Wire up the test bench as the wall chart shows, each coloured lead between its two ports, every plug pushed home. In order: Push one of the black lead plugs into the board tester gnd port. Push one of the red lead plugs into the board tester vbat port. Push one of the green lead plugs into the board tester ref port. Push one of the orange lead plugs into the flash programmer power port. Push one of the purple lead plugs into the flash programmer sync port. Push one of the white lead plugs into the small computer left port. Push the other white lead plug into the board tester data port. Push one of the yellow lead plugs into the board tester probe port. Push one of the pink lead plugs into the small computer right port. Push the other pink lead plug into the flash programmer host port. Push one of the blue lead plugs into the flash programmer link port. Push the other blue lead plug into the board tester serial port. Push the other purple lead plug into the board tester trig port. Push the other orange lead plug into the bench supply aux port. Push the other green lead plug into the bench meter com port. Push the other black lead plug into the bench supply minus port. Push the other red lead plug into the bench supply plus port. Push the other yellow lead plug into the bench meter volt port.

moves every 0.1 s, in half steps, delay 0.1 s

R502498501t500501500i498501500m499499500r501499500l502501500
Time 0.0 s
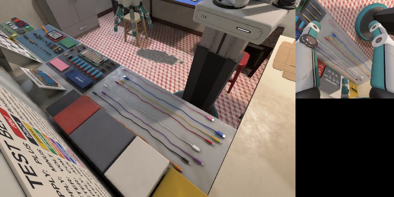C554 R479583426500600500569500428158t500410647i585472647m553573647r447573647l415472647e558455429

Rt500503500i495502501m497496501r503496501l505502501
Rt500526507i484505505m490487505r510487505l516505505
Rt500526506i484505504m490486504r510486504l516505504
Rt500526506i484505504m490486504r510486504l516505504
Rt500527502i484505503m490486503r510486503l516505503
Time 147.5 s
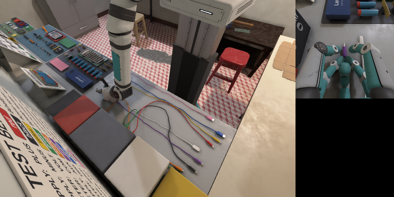C554 R430663382440564548577562513023t500471646i528491647m503508646r512483593l491500646e487525371

R501472503m496499498l506496498
R499480502m495499499l507496498
R501490503l506498497
Rl501502499
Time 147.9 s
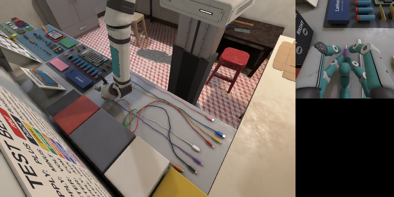C554 R430658382440565548577562513023t500471646i528491647m500509646r512483593l495495645e486520371

Rl498503500
Rm499499499l497503501
Rm507500501l496502501
Rm507500501l496501501
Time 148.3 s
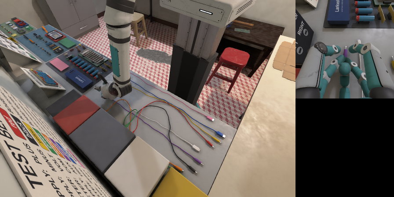C554 R430658382440564548577562513024t500471646i528491647m498509646r512483593l496496645e487519371

Rl496501500
Rm504501500l496500501
Rm503501500l496499501
hold
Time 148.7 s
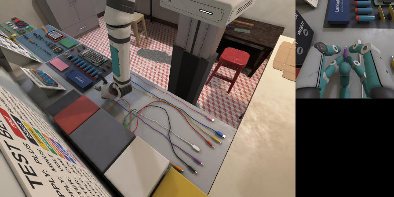C554 R430658382440564548577562513025t500471646i528491647m505509647r512483593l491497646e487519371

hold
hold
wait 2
R503506499504504506500
R505512498509508511500
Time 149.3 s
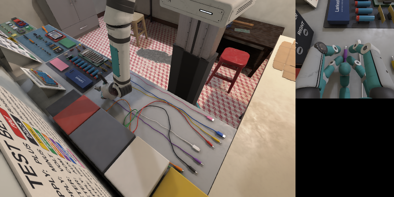C554 R430658382440564548577562513026t500471646i528491647m507510647r512483593l489496646e487519371

R508520496512508513500
R505522498511508512500
R501520504
R495514507
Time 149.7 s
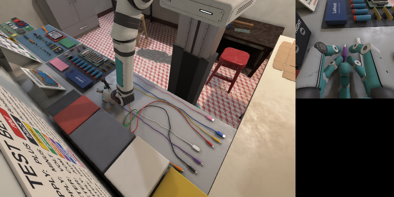C554 R431662381438555556572568513026t500471646i528491647m507510647r512483593l489496646e490530369

R495510507500500500500
R499508504
hold
R499504504
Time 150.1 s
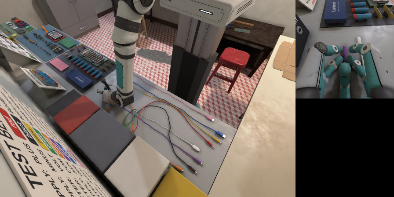C554 R430664382438554557572568513026t500471646i528491647m508509647r513482592l489496646e490533369

Rm498502499l498501501
Rm497503499l498502501
Rm494500499l502504499
Rm494500499l502505499
Rl502506499
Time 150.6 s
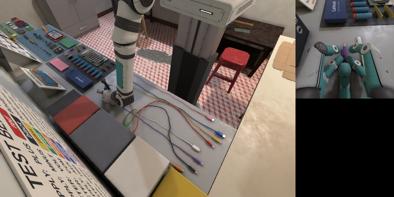C554 R430664382438555557572568513025t500471646i528491647m506508645r513482592l490496646e490533369

Rm495500499l502505499
Rm495499499
Rl502505499
hold
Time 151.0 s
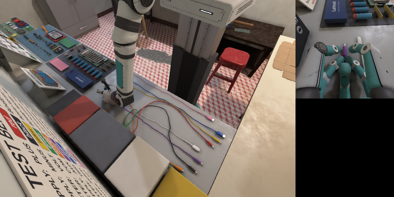C554 R430664382438555557572568513024t500471646i528491647m504507645r513482592l492498646e490533369

hold
hold
hold
R501498504
R501490504
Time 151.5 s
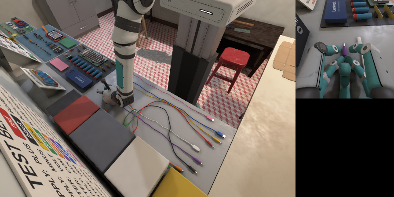C554 R430664382438555557572568513023t500471646i528491647m504507646r513482592l492498646e490533369

R501480504m500497499l503499499
R499472502
R499474502
R501480503
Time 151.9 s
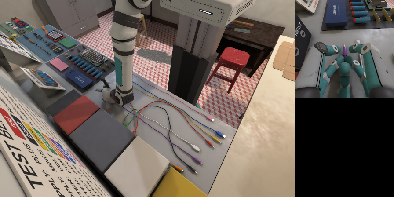C554 R430660382438555557572568513023t500471646i528491647m505507646r512483593l492497646e489529369

Rm498498499l502501499
hold
hold
hold
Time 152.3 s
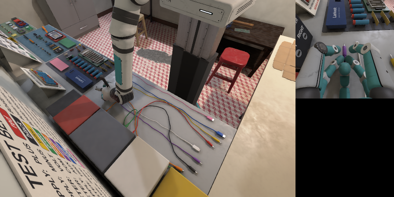C554 R430658382438554557572568514023t500471646i528491647m505506646r512483593l492497646e489527369

R502496501500496500500
R505494498500492500500
R510492495500484500500
R515490493501478503500
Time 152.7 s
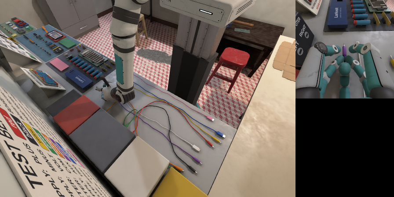C554 R431658381436554554572568517023t500471646i528491647m505506646r512483593l492497647e490526368

R518484491501472503500
R521482488502468501500
R524482487500464500500
R526482486499462502500
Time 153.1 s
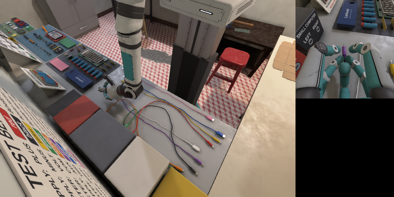C554 R435655378425553539566568533023t500471646i528491647m505506646r512483593l492497647e492521366

R525482488499460502500
R524482485499460502500
R524482487499462502500
R522480486499462502500
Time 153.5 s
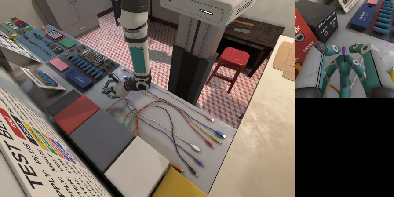C554 R440651374416552516553569550023t500471646i528491647m505506646r512483593l492497647e493517365

R522480486499462502500
R523482489499462502500
R521482488499460502500
R522482486499460502500
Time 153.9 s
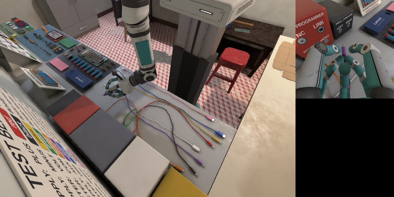C554 R445647370415551492536569563023t500471646i528491647m505506646r512483593l492497647e492514367

R520482486499462502500
R515482486499462502500
R510486484499460502500
R505490485500460500500
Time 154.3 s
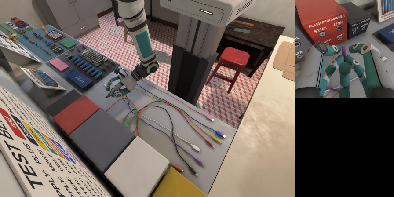C554 R449643366420551468516569570023t500471646i528491647m505506646r512483593l492497647e486512372

R496494482497460501500
R488496479497462501500
R483498477497464501500
R481500476500468500500
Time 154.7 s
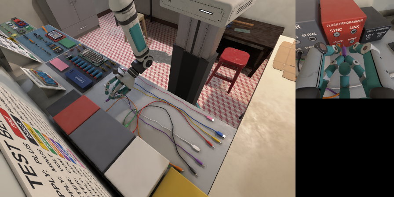C554 R448643360432550447495570571023t500471646i528491647m505506646r512483593l492497647e478511382

R480500478500476500500
R483500481500482500500
R488500487499488502500
R492498493
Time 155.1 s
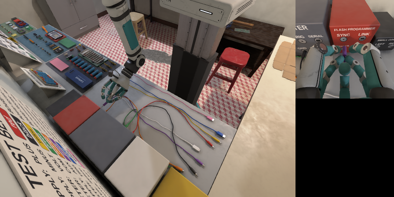C554 R445643355441550436483570570023t500471646i528491647m505506646r512483593l492497647e473511390

R497498497498498499500
hold
hold
hold
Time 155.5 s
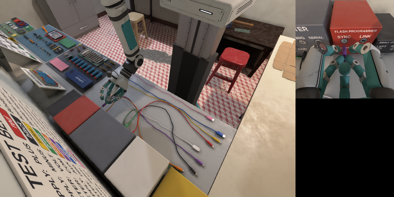C554 R444643354442549435482570569023t500471646i528491647m505506646r512483593l492497647e473511391

hold
R498498499
R496496499
R495494496
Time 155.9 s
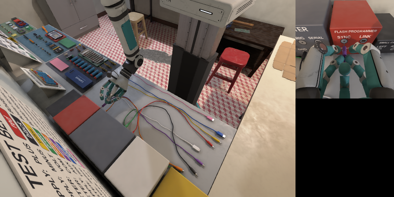C554 R444643354442549435482570569023t500471646i528491647m505506646r512483593l492497647e473511391

R497496497
R497498497
R497498497
R497498497
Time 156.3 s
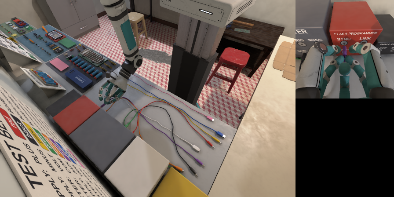C554 R443643353442549435482570569023t500471646i528491647m505506646r512483593l492497647e473510390

R497498497
R497498497
R497498497
hold
